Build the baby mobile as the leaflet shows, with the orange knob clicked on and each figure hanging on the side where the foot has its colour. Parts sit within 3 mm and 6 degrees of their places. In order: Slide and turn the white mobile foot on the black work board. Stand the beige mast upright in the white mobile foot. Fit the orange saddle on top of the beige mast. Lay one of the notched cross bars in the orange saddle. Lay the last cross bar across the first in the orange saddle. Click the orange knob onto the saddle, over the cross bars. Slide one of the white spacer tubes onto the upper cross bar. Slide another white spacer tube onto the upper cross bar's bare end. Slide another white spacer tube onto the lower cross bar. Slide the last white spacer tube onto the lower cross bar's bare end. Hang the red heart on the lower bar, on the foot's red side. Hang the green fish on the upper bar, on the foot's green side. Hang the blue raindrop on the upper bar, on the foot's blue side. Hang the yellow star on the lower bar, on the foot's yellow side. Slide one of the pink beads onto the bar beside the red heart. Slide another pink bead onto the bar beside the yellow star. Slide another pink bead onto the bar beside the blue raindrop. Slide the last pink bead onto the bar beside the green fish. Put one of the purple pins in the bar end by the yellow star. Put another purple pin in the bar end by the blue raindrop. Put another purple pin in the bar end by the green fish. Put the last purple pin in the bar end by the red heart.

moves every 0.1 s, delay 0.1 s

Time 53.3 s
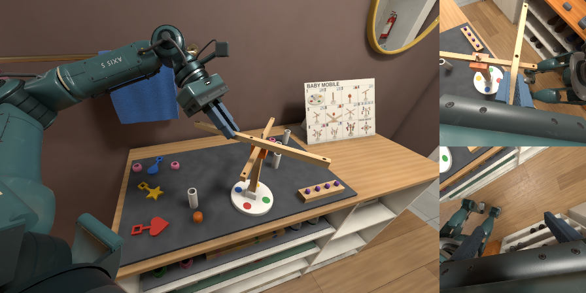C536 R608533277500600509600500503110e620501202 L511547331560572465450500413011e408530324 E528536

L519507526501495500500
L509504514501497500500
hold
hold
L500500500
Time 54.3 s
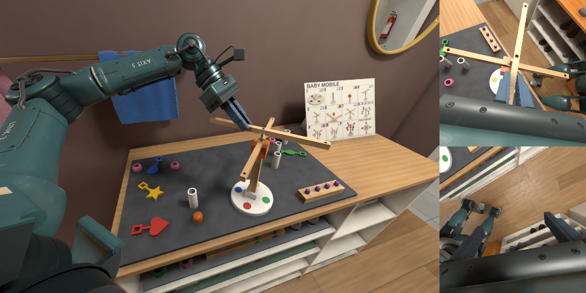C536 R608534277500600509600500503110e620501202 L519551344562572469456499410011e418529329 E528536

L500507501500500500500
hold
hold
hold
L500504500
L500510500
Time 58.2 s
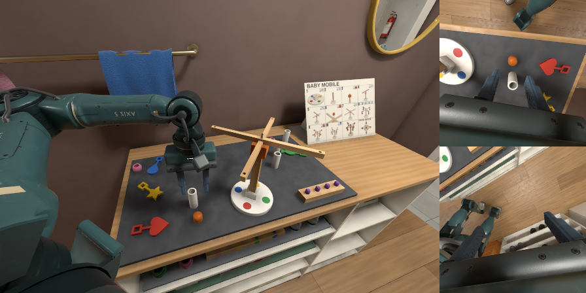C536 R608534277500600509600500503110e620501202 L485589323501600492401500487046e409535325 E528536

L500531497506509500500
L500515499504505500500
hold
hold
hold
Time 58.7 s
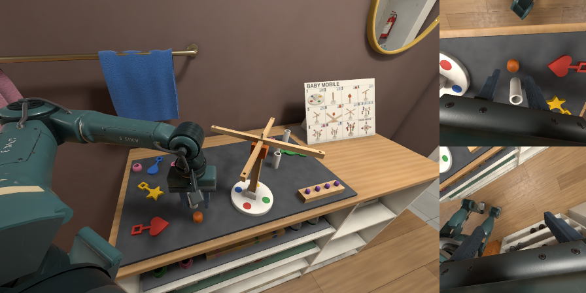C536 R608534277500600509600500503110e620501202 L485601321500600500400500498046e410539326 E528536

L500510501500499500500
L499520501
L499526500
L500525500e504506502
L500522500e504504502
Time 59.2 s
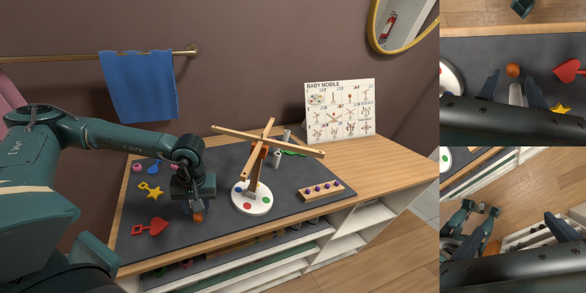C536 R608534277500600509600500503110e620501202 L485609322500600500400500497046e410542326 E528536

L500517500500499500500
L499510500
L500503500500500500500
hold
hold
L500500500500500500460
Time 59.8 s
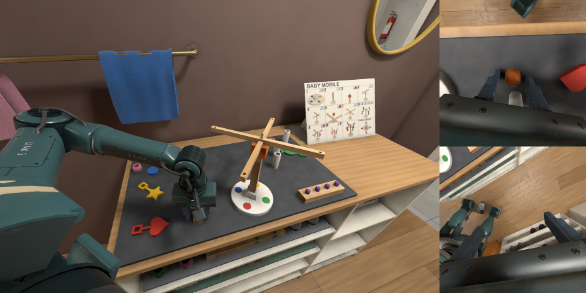C536 R608534277500600509600500503110e620501202 L485616322500600500400500497046e411544327 E528536

L500500500500500500460
L500500500500500500460
L500500500500500500466
hold
hold
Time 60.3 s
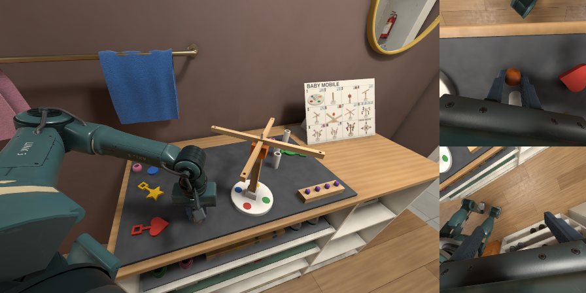C536 R608534277500600509600500503110e620501202 L485616322500600500400500497027e411544327 E528536

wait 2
L500488500
L500474500501498500500
L502464501502494500500
L504457502503489500500
L506450503503484501500
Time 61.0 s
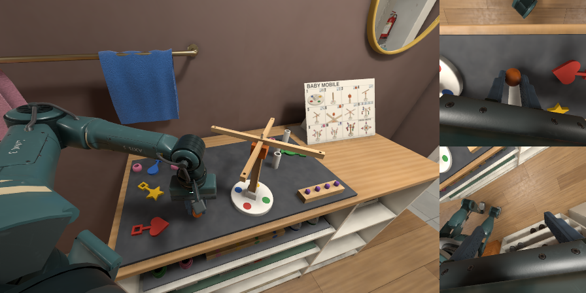C536 R608534277500600509600500503110e620501202 L485606322500600502400500492027e410541326 E528536

L508445504503480501500e512476505
L511443505503477501500e517471506
L515443506503474501500
L519447508502470501500
L523452510501468501500
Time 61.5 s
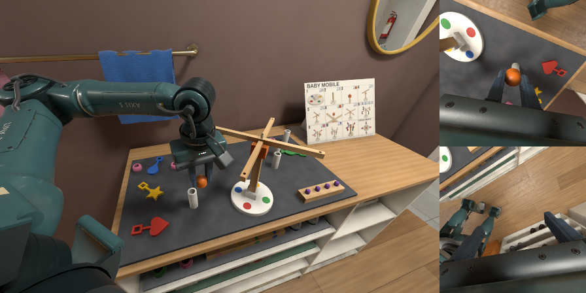C536 R608534277500600509600500503110e620501202 L490576324497600507411500455027e417528329 E528536

L527459512500467501500
L530467514500467499500e533477504
L534474516500467498500e532479502
L536480517499468497500e533484502
L538485518499469496500e533488501
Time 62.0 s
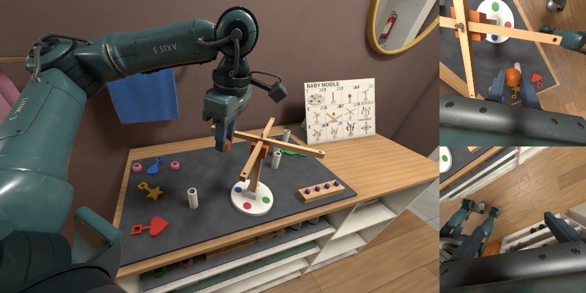C536 R608534277500600509600500503110e620501202 L505555331493600504454500411027e435515332 E528536

L538490519500471495500
L532495516500477495500
L524499513500483496500
L512501507501492498500
L504501502501498499500
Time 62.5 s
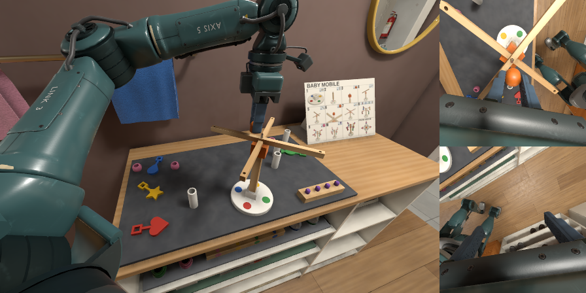C536 R608533277500600509600500503110e619501202 L524549340499600499501499400027e451510332 E528536

L500500500
hold
L500500501500500500500
L505503501499498500500
L510507501499496500500
